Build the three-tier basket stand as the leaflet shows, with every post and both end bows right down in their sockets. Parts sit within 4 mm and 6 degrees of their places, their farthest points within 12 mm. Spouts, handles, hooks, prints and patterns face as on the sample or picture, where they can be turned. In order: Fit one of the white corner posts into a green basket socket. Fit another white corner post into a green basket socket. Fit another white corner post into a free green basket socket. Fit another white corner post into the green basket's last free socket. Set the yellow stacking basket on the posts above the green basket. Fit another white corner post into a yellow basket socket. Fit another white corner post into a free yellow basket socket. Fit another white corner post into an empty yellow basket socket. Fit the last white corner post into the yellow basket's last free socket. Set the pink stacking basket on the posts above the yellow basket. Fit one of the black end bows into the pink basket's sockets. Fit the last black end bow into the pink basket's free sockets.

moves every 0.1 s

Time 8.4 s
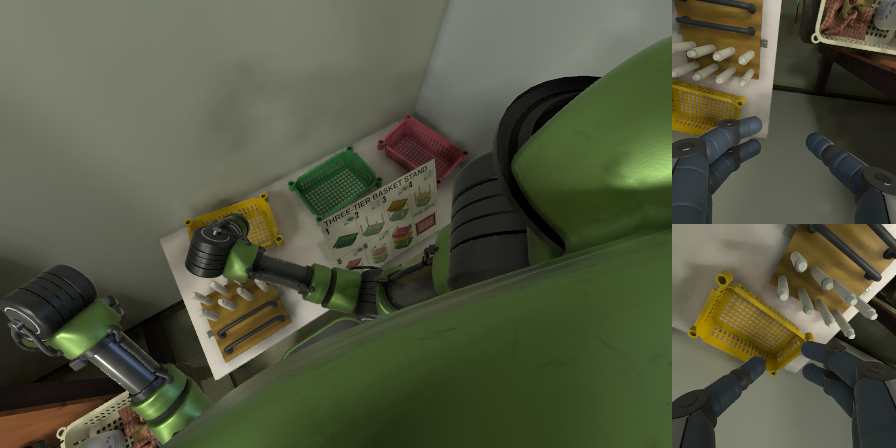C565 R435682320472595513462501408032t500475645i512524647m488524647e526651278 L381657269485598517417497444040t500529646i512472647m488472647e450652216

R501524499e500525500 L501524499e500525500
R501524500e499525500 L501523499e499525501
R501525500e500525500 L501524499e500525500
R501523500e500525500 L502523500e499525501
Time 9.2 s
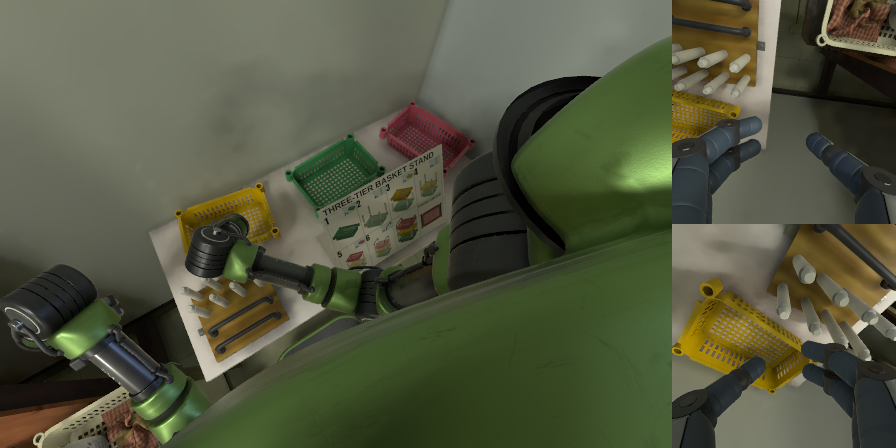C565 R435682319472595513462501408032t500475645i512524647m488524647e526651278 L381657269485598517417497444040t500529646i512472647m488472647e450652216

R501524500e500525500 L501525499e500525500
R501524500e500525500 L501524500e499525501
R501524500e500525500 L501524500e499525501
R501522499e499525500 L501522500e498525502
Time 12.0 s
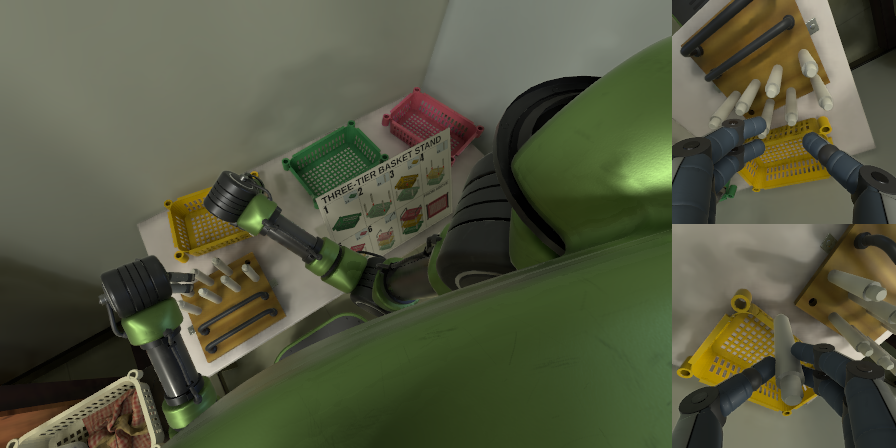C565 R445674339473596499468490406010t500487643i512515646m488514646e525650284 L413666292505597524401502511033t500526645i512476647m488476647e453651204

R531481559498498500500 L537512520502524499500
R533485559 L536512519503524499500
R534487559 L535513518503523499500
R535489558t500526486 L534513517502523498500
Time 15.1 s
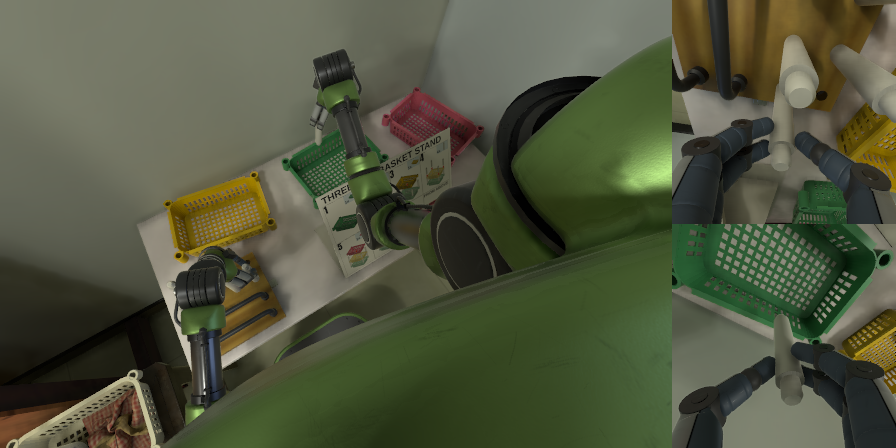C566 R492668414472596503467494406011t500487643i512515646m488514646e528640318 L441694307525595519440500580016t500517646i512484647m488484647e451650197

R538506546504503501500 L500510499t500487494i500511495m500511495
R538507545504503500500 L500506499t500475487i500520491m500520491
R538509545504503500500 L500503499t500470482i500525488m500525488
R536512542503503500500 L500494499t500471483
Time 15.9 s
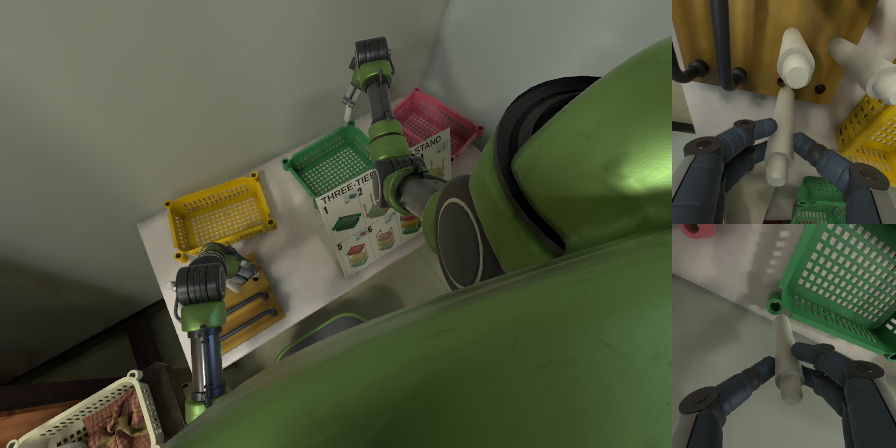C566 R515676442471595511461499408011t500487643i512515646m488514646e535630334 L443689309524595519440500580011t500514643i512486646m488486646e450651199

R504505503501501500500 L525475541
L530481548500500499500
L532485551
L534487551
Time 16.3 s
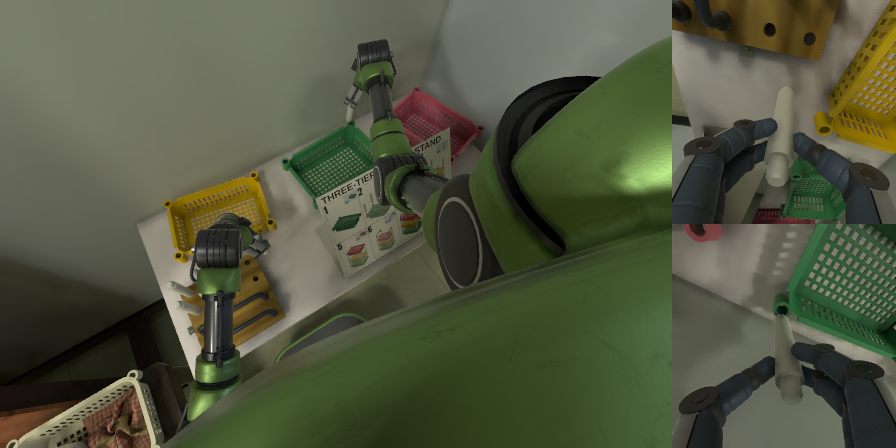C566 R516678443471595512460500408011t500487643i512515646m488514646e535630334 L452682324524595518440500580011t500514643i512486646m488486646e448652217

L535488550
L536489549501501499500
L536490549
L537491548
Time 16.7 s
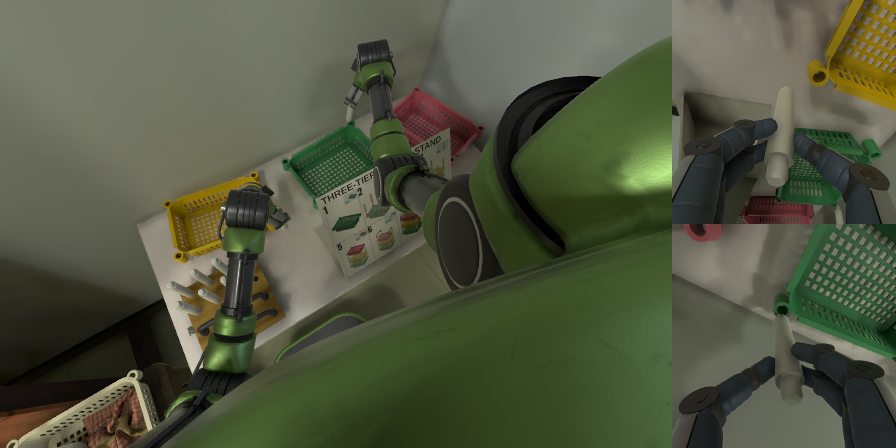C566 R516678443471595512460500408011t500487643i512515646m488514646e535630334 L465679342525595518440500580011t500514643i512486646m488486646e451650235

L538491547500500499500
L540492544
L541494540
L537499531501501501500
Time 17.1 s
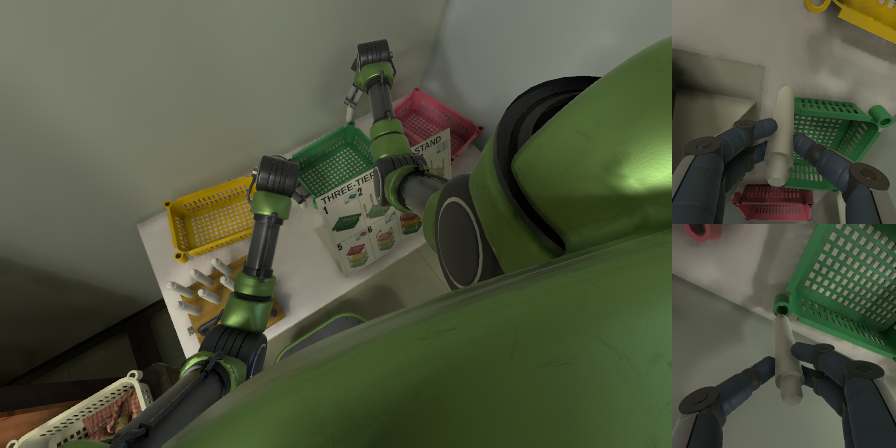C566 R516678443471595512460500408011t500487643i512515646m488514646e535630334 L479676358526595518440501580011t500514643i512486646m488486646e456644252

L530503521
Rt500524488i500473486 L518504511
hold
hold
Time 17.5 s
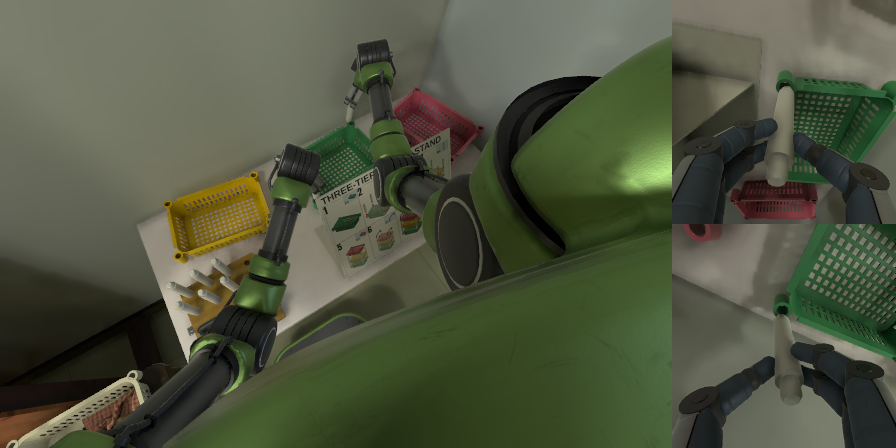C566 R516678443471595512460500408011t500486643i512514646m488514646e535630334 L487677364525595518441500581011t500514643i512486646m488486646e460641258

hold
Lt500473485m500525488
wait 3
L499499498
hold
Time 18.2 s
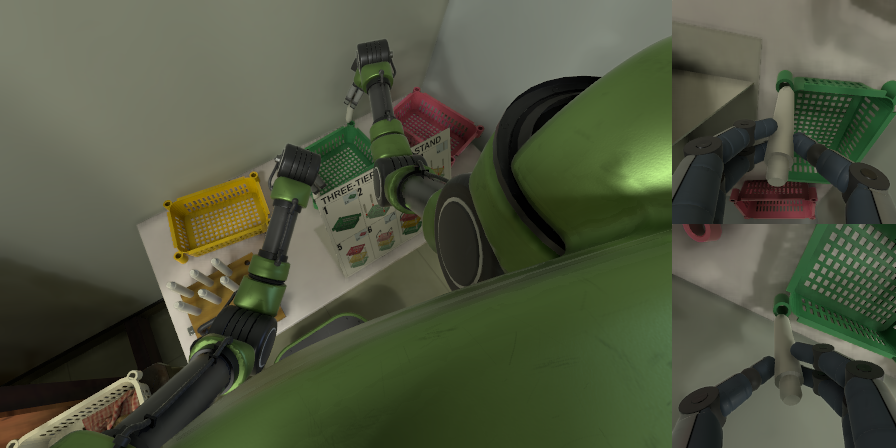C566 R516678443471595512460500408011t500486643i512514646m488514646e535630334 L487678364525595518441500581011t500514643i512486646m488486646e460641258

hold
L499499499
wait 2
R500497500498500497500 L500499499499500500500
R500496500495500495500 L500499500497500500500
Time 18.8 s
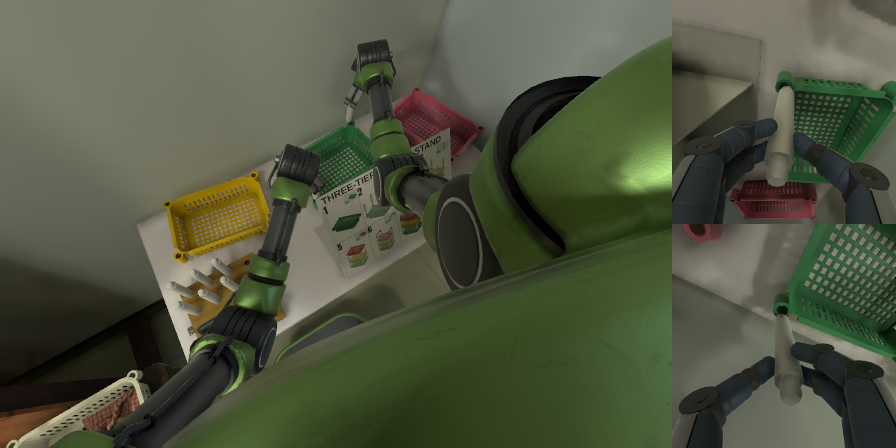C566 R516678443472595512460499408011t500486643i512514646m488514646e535630334 L486678364525595518441500581011t500514643i512486646m488486646e460641258

R500495501494500494500 L500499500496500500500
R500496500494500495500 L500500500
R500501499 L500503500498500499500
R499506499 L500507499
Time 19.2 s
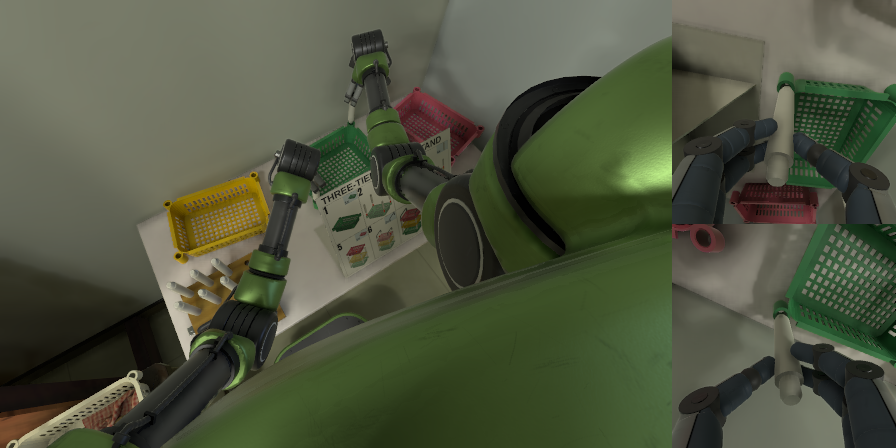C566 R517677443478597505460495408011t500486643i512514646m488514646e533626338 L487678365525596514441503581011t500514643i512486646m488486646e460640260

R499510498 L500510499
R499511499 L500511498
R499512499 L500513498
R499516499 L500516499
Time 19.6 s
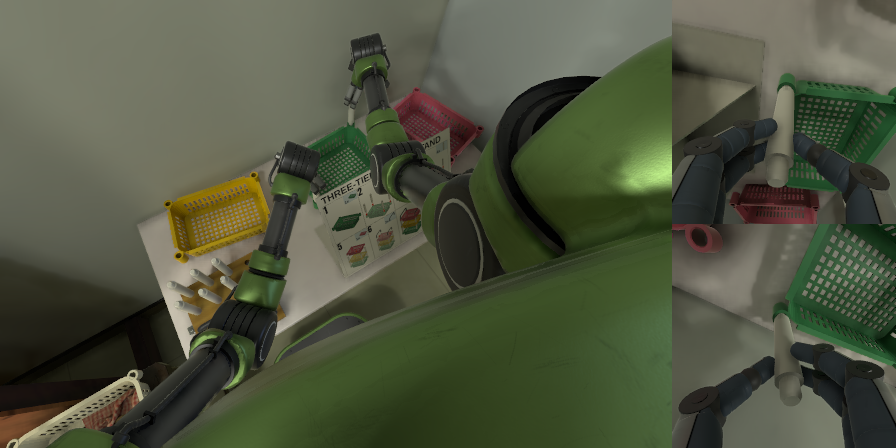C565 R516680444478597505460496408011t500486643i512514645m488513645e533625340 L487680366526595514441504581011t500514643i512486646m488486646e460640261

R499519499 L501518500
R499521499 L501519500
L501517499
R499514498t500528484i500476489m500477489
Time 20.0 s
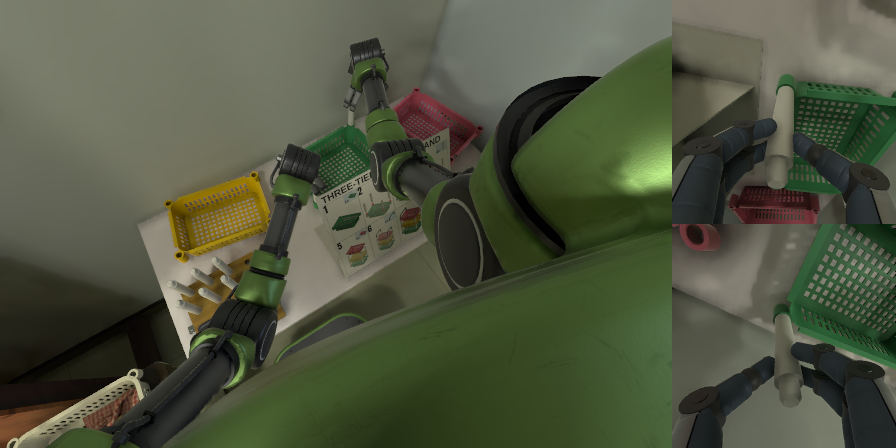C565 R516682446478597505460496408011t500486643i512514645m488513645e533625342 L487683367526595515441504581011t500514643i512485645m488486646e460640263

L500514498499500501500
L500514499
hold
R499513498 L500513499
R500508498 L499509498499500500500
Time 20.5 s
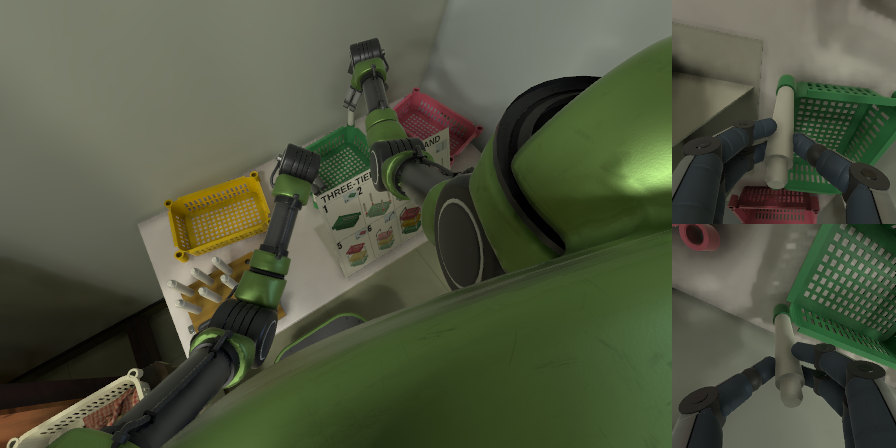C565 R516682446478597505460496408010t500487643i512515645m488514645e533624342 L487683367526595515441503581011t500514643i512485645m488486646e460640263

R501504497500500501500t500521489i500481492m500482492 L498504497499500499500t500479489i500519492m500519492
R501502497t500507497i500493498m500494498 L498503497t500492497i500507498m500507498
R501501497t500499500i500501500m500501500 L498502498t500501500i500499500m500499500
Rt500498500i500502500m500502500 Lt500502500i500498500m500498500
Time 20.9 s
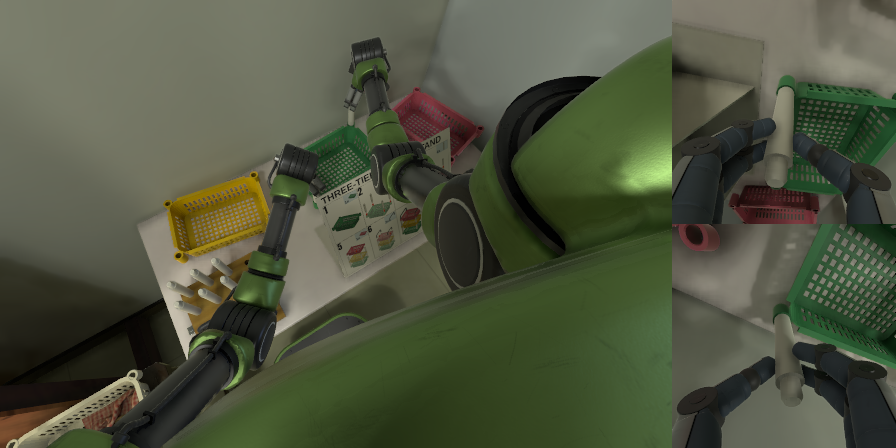C566 R516682444477597505460496408014t500485643i512516646m488516646e534626339 L486682365527595514441505581014t500515643i512484646m488484646e460640261

Rt500497500i500503500m500503500 L499501497t500503500i500497500m500498500
R500500498t500496500i500504500m500504500 Lt500504500i500496500m500497500
R500497498t500492502i500507501m500508501 L500498498501500500500t500508501i500493500m500493500
R500485498t500493502i500507501m500508501 L500486498t500507502i500494501m500493500
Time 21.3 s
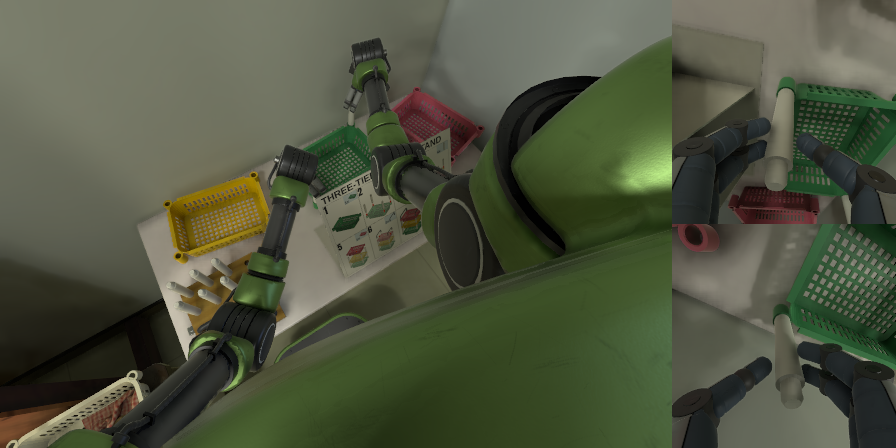C566 R517682443477597505460496408025t500479644i512522646m488521646e534626338 L486682365527595514441505581026t500521644i512478646m488479646e460641259

R500472498t500495502i500504501m500505501 L500473498m500495500
R500461497t500497501 L500461498m500498500
R498455495 L498456498500499500500
R489453485499498499500 L490456495499493499500t500501500
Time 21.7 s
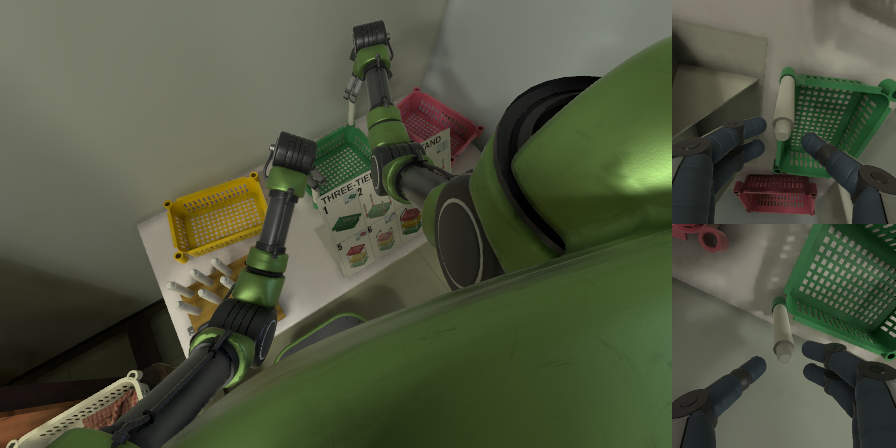C566 R516669443477597506460496408032t500475645i512524647m488525647e534626338 L486669364527595515440504580032t500524645i512476647m488475646e460640261

R479455474498496498500 L481459491499486499500
R467464461497495497500 L470466484499480499500
R460475454497495497500 L463474477499478499500
R455484450497495498500 L455483469499477499500
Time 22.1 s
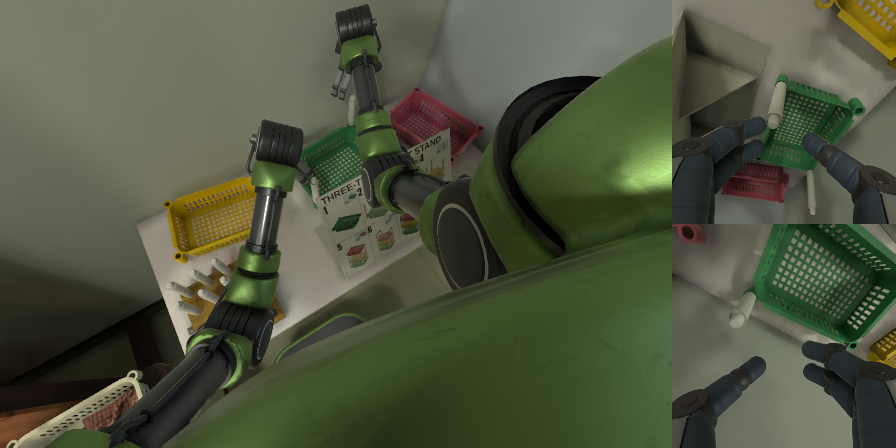C566 R505657430480598502465495406032t500475645i512524647m488525647e529629333 L475658359524595520424506564032t500525645i512476647m488475646e458640261

R454490449497495498500 L451489463499477500500
R454495448496495498500 L449495459499478500500
R454498448496496498500 L450499456499479501500
R454500448497496498500 L450502454499480501500
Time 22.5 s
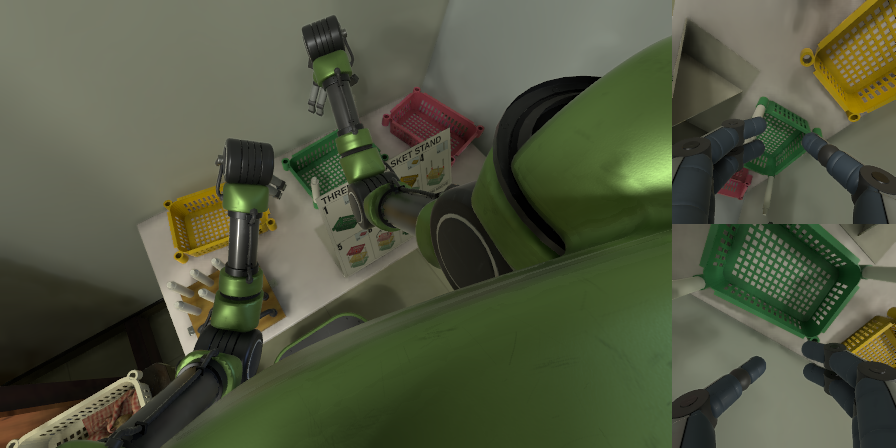C566 R489655412482598497470492405033t500475645i512524647m488525647e523635325 L458656346518595525409506542032t500525645i512476647m488475646e454645252

R454501448497496498500 L450503453499481502500
R455503447497496498500 L451504453499481502500
R455503447497496497500 L452506453499481502500
R456505447497497497500 L453507452498481501500
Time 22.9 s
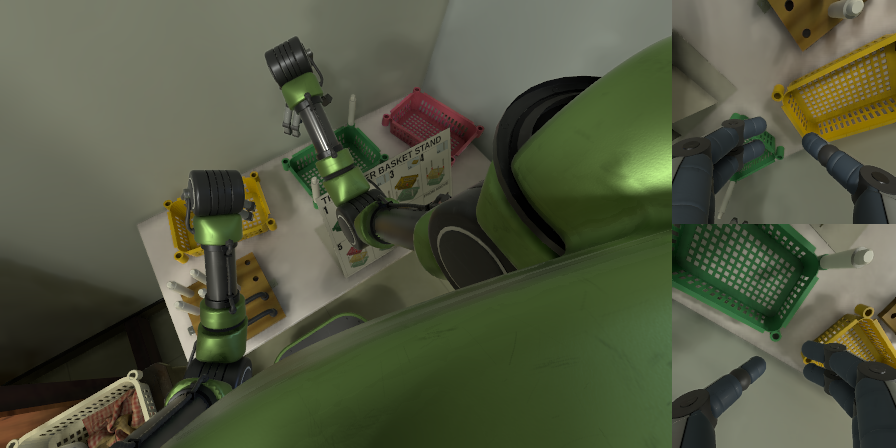C566 R474656394486599494474490404033t500475645i512524647m488525647e518638316 L441658330511595528402505520032t500525645i512476647m488475646e450649239

R457505446498497497500 L453507451498482502500
R459507446498497498500 L454507450498482502500
R459507445499497498500 L455507450498482502500
R460508444499497498500 L457507449497482502500
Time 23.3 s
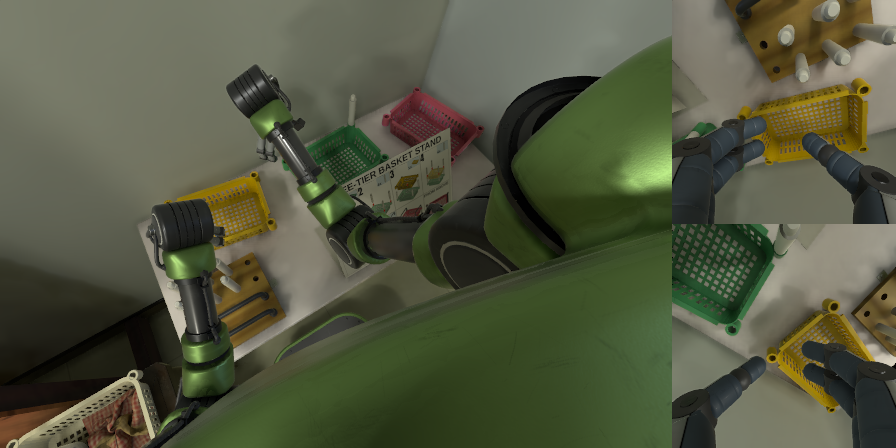C566 R459659376489599492477489403033t500475645i512524647m488525647e513641308 L424660313503596528400504498032t500525645i512476647m488475646e448652227

R461508444499497498500 L458506449497481502500
R462510444499497498500 L458506449497481502500
R463511443500497498500 L459507448497481501500
R465511442500497498500 L460507447496482501500
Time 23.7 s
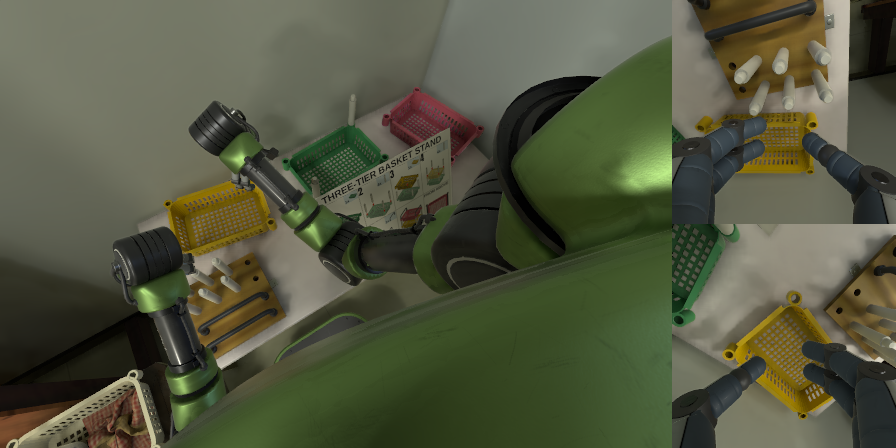C566 R445663356492599491480490402033t500475645i512524647m488525647e510643299 L409663295496597524403503475032t500525645i512476647m488475646e449652216

R466512442501497498500 L462507446496482501500
R467514441501498498500 L463506445496481501500
R468516441502498498500 L465506445496481501500
R470518441502498497500 L466506444495480500500
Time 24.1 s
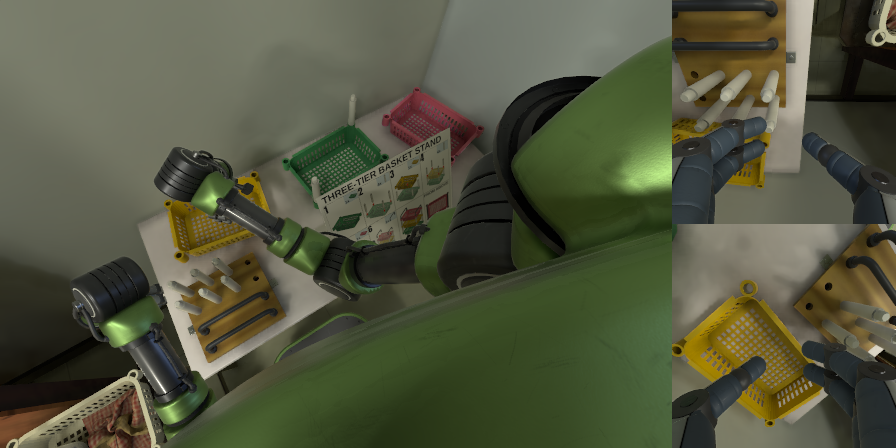C565 R434668336495600493483492402033t500475645i512524647m488525647e507643291 L396665276491598519411501454032t500525645i512476647m488475646e453652208

R472520442503497497500 L467506443495480500500
R474524445504497497500 L469506442495480499500
R477528449504498498500 L470506441496480499500
R482527459504498498500 L473506440495480499500
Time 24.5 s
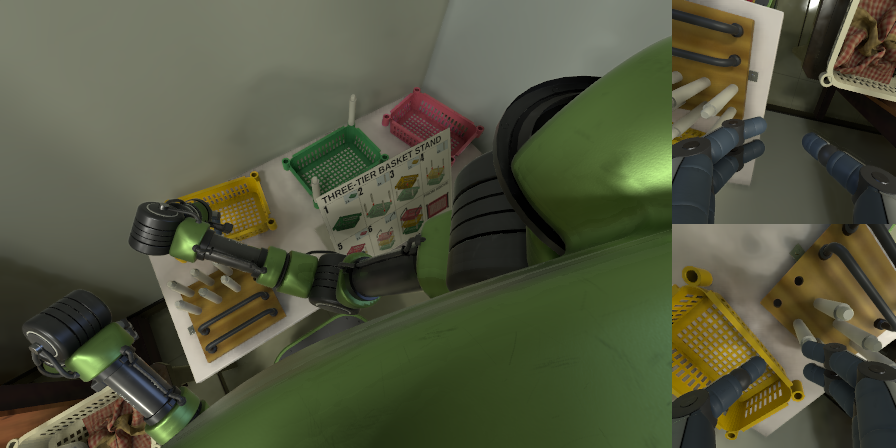C565 R424677317499600498485498401033t500475645i512524647m488525647e504643284 L385668256490599511425500434032t500525645i512476647m488475646e458651207

R488523470503498498500 L474506439495480498500
R494514483502499499500 L477506439495480498500
L478506438496480498500
L482506439496480498500
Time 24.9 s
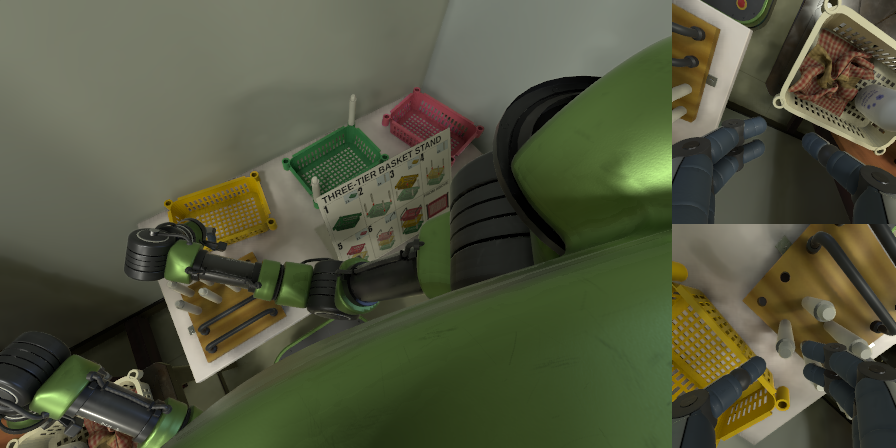C565 R422682312501600500487501401033t500475645i512524647m488525647e503643281 L376670234491599504443498418032t500525645i512476647m488475646e461651210

L484506442496482497500
L488504451496485498500
L490503463497489498500
L494501479498493499500
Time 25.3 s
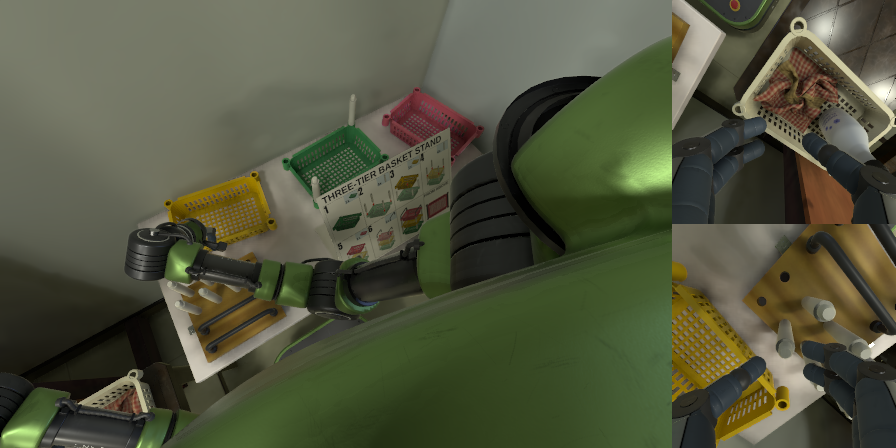C565 R422681312501600500487500401033t500475645i512524647m488525647e503643281 L372672218494600500458497409032t500525645i512476647m488475646e459652214

L498500491
hold
hold
hold
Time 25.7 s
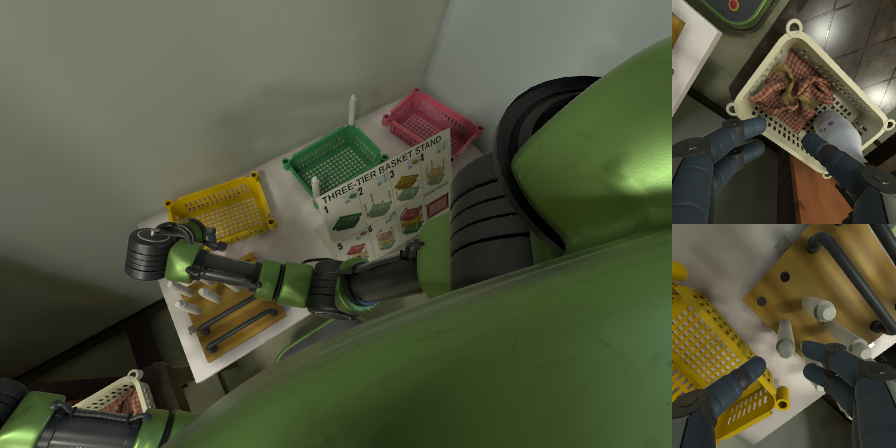C565 R422681312500600500487500401033t500475645i512524647m488525647e503643281 L371672217494600499460496409032t500525645i512476647m488475646e458652215

hold
hold
R502499500 L502499500
L502499501
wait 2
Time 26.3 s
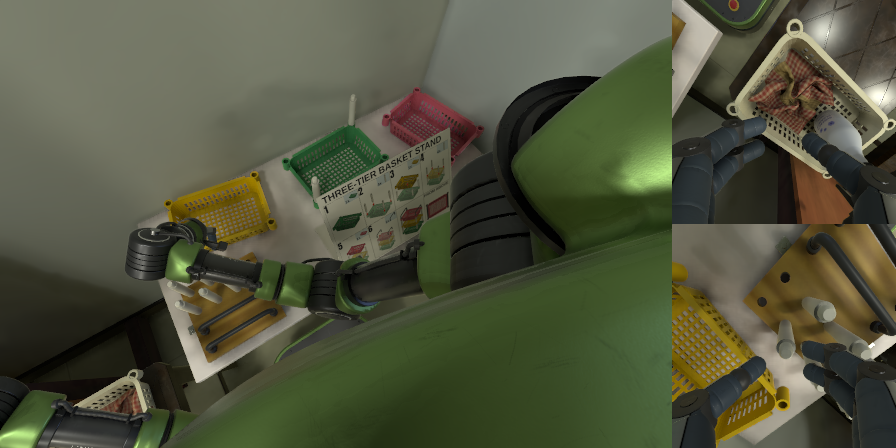C565 R422681312500600500487500401033t500475645i512524647m488525647e503643281 L371672217494600499460496409032t500525645i512476647m488475646e459652215

hold
R501510500 L505500507501504500500
R501520500 L509501515502509499500
R502529500 L515502526503515499500
R502530500t500504500i500496500m500495500 L519503532504519498500
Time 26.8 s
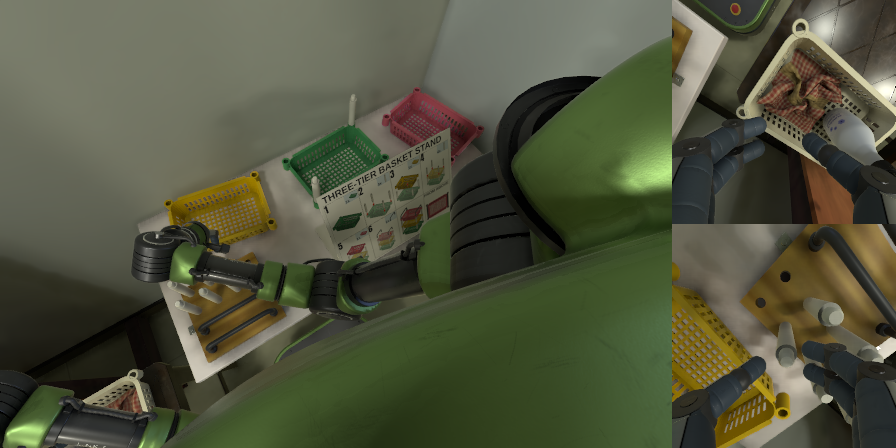C565 R422687312501600500487500401033t500475645i512524647m488525647e504643281 L374672221495600501452498412032t500525645i512476647m488475646e461651213

R502528500t500512500i500488500m500487500 L522503537504522498500
R501523500i500488500 L523503537504522497500
R501516500t500508498i500493498m500493498 L524502537504522497500
R501509500t500517492i500487494m500486494 L524502537505523497500
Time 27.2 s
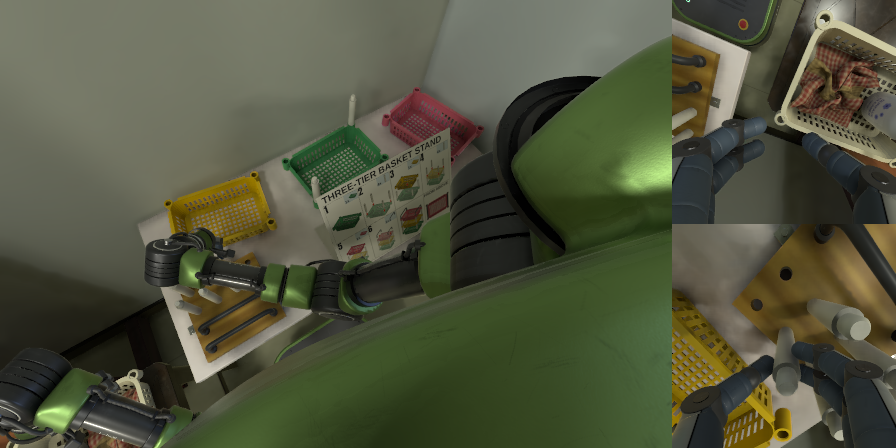C565 R422695312500600500487500401014t500484645i512515647m488515647e504644281 L381674235499600506431503428032t500525645i512476647m488475646e465650209

R502506500t500527484i500479490m500478489 L525503537505523497500
R502504500t500530482i500477489m500475488 L526503536505523497500
R502494500t500528483 L526503535505522497500
R503484503 L527503534505522497500
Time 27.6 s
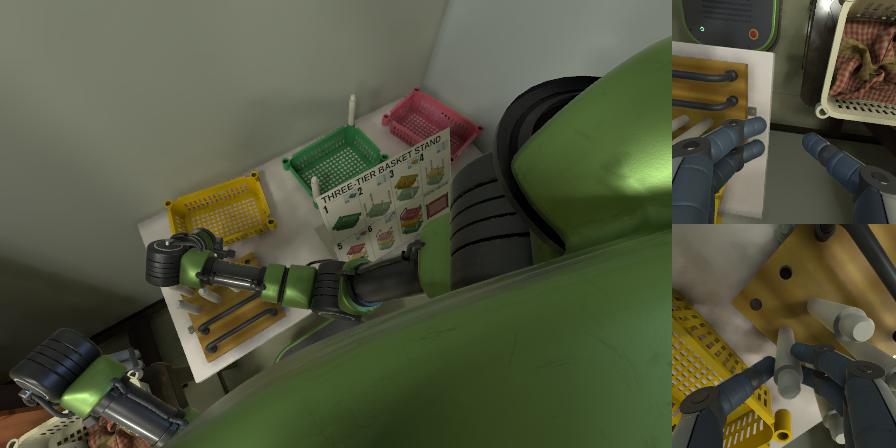C565 R422696312500600500487500401011t500487643i512514645m488514646e504644281 L390675248505599510414509450032t500525645i512476647m488475646e467649203

R506473515496502498500i500477489 L527503534505522497500
R511467530493504497500 L528502533506523498500
R520465542490505496500 L529503532507522498500
R528466547490504496500 L529503531507522498500
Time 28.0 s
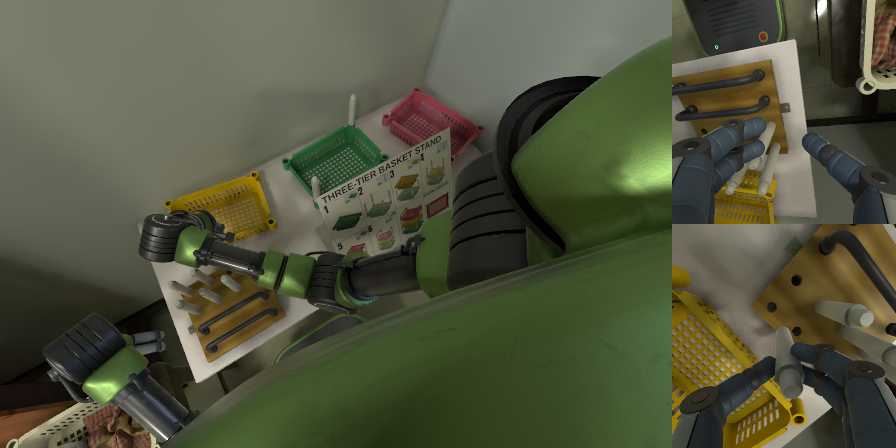C565 R425686320503600493483494402010t500487643i512514645m488515646e503643285 L400676259511598514404514476032t500525645i512476647m488475646e467648198

R535467548491503498500 L529503530508522499500
R538469548493502499500 L529503528508522499500
R541472548495502500500 L529503527510521499500
R542475548496502500500 L529502526511520499500
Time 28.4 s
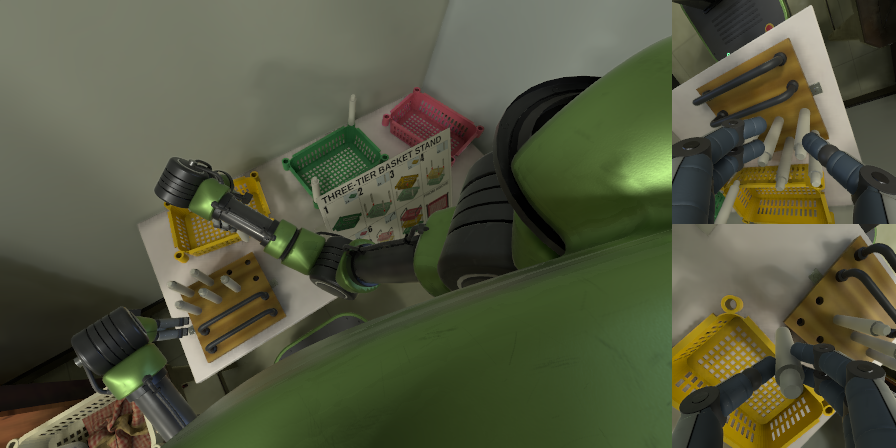C565 R437675337504598483480484403010t500487643i512514645m488515646e505643293 L409677270517597520401516503032t500525645i512476647m488475646e467647192

R544479548 L528501526512520500500
R545482548499502501500 L527500527513520500500
R546485548500502501500 L525499528514519500500
R547488547501502501500 L524499529515518499500
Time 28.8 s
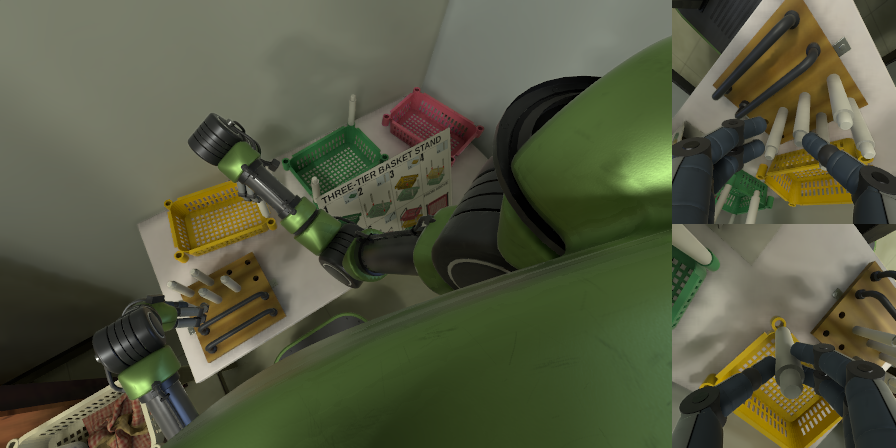C565 R453668354503598480477481404010t500487643i512514645m488515646e511643299 L419678279523593529405514529032t500525645i512476647m488475646e467646187

R548490546502502501500t500527485i500476489m500475488 L522499531515517499500
R549491544503502501500 L520500533516517499500
R548493541503502501500 L516502532516516500500
R544494536503502501500 L513504530516515500500
